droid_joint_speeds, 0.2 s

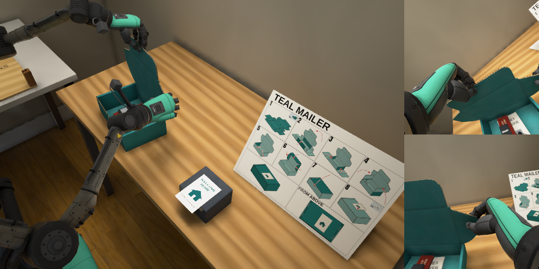R joints 41 26 -42 91 9 -39 84, 656 -51 190, 46 62 -64, 89 -35 29, 0, tips 15 40 125, 21 53 126, 4 53 124, -13 53 122, -28 50 109. L joints 72 27 -51 84 32 -74 39, 671 109 307, 26 -2 -96, -96 7 -26, 0, tips 15 -40 124, 20 -53 125, 4 -53 125, -13 -53 122, -27 -51 110. Torso joints 305. Base. Camera 303 -741 848, 40 56 -73, 81 -58 0

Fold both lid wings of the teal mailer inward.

[0.00, 0.00, 0.00, 0.01, 0.00, 0.00, 0.00, 1.00, 0.000, 0.000, 0.000, 0.000, 0.000, 0.000, 0.000, 0.000, 0.000, 0.000, 0.000, 0.000, 0.000, 0.000, 0.000, -0.11, 0.11, 0.00, 0.23, -0.13, 0.10, 0.11, 1.00, 0.000, 0.000, 0.000, 0.000, 0.000, 0.000, 0.000, 0.000, 0.000, 0.000, 0.000, 0.000, 0.000, 0.000, 0.000, 0.000, 0.000, 0.000, 0.00]
